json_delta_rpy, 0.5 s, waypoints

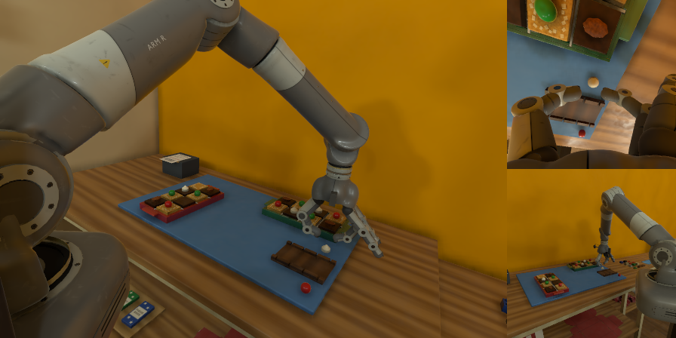R 411 -508 51, 0 -1 -100, -42 -91 1, 31, tips 0 -29 158, 30 123 159, 0 26 160, -30 124 157. Base. Camera -200 -232 437, 94 -10 -32, -8 -99 9

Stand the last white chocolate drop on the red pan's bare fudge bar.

{"arm": {"position": {"x": -3.9, "y": -3.9, "z": -14.4}, "rotation": {"roll": -0.3, "pitch": 0.0, "yaw": -0.1}, "thumb": {"thumb_x": 0.0, "thumb_y": 0.1, "thumb_z": 0.1}, "index": {"index_x": 0.0, "index_y": 1.7, "index_z": -1.4}, "middle": {"middle_x": 0.0, "middle_y": -0.5, "middle_z": -0.2}, "ring": {"ring_x": 0.0, "ring_y": 0.2, "ring_z": -0.1}}}
